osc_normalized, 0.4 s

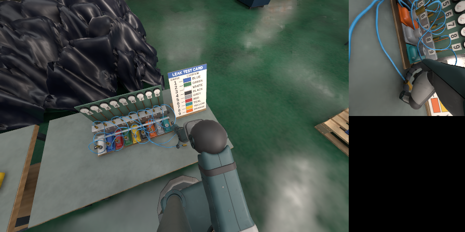R 119 557 799, 39 12 -91, -43 90 -7, 1, tips 17 35 106, 22 58 105, 7 43 68. Base. Head 70 60. Camera -37 235 1643, 17 47 -87, 94 -34 0

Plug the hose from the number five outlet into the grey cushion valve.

[-0.002, 0.000, 0.234, 0.000, 0.000, 0.000, 1.00, 0.001, 0.000, -0.001, 0.004, -0.018, -0.009, 0.000, 0.000, -0.024, -0.001, 0.000, 0.001, 0.000, 0.000]
